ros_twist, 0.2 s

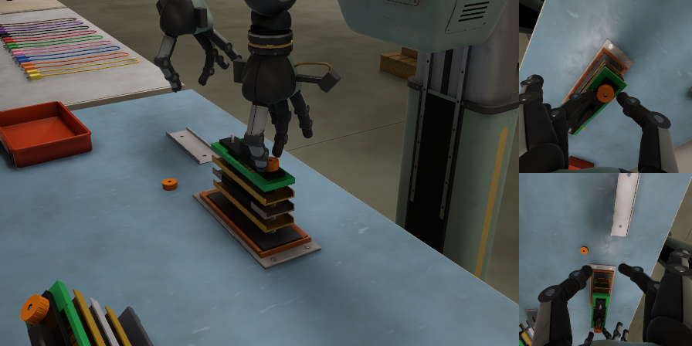R 426 -154 183, 1 1 -100, -99 -17 -1, 38, tips 0 -29 145, 23 96 135, 0 27 146, -23 102 129. L 427 129 147, 1 0 -100, 83 56 1, 34, tips 0 26 145, 23 -91 138, 0 -25 147, -23 -91 138. Base. Camera 813 776 488, -44 -78 -45, -87 50 -1

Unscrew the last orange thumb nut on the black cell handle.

right_twist: {linear: {x: 0.000, y: 0.000, z: 0.000}, angular: {x: 0.00, y: 0.00, z: 0.00}}
right_gripper: {position: 0.039}
right_thumb: {thumb_x: 0.000, thumb_y: 0.000, thumb_z: 0.000}
right_index: {index_x: 0.000, index_y: 0.000, index_z: 0.000}
right_middle: {middle_x: 0.000, middle_y: 0.000, middle_z: 0.000}
right_ring: {ring_x: 0.000, ring_y: 0.000, ring_z: 0.000}
left_twist: {linear: {x: 0.001, y: 0.002, z: 0.030}, angular: {x: 0.01, y: 0.05, z: -2.15}}
left_gripper: {position: 0.034}
left_thumb: {thumb_x: 0.000, thumb_y: 0.000, thumb_z: 0.000}
left_index: {index_x: 0.000, index_y: -0.018, index_z: -0.012}
left_middle: {middle_x: 0.000, middle_y: 0.000, middle_z: 0.000}
left_ring: {ring_x: 0.000, ring_y: -0.026, ring_z: -0.024}
cmd_vel: {linear: {x: 0.000, y: 0.000}, angular: {z: 0.00}}
